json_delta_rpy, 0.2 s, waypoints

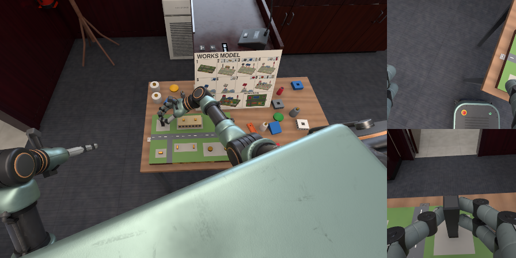R 581 -51 114, 28 77 -57, 94 -34 0, 10, tips 0 -14 144, 12 14 146, -12 14 146. L 428 264 305, 45 0 -89, 0 -100 0, 126, tips 0 75 145, 12 -74 147, -12 -74 147. Base. Camera 113 -24 830, 43 -18 -89, -38 -92 0

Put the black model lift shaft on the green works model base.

{"right": {"position": {"x": 0.4, "y": -0.4, "z": -0.1}, "grip": 0.00, "thumb": {"thumb_x": 0.0, "thumb_y": 17.0, "thumb_z": -8.0}, "index": {"index_x": 0.0, "index_y": -14.5, "index_z": -6.0}, "middle": {"middle_x": 0.0, "middle_y": -15.4, "middle_z": -6.8}}, "base": {"forward": 0.1, "left": -0.2, "turn_left": 0.0}}
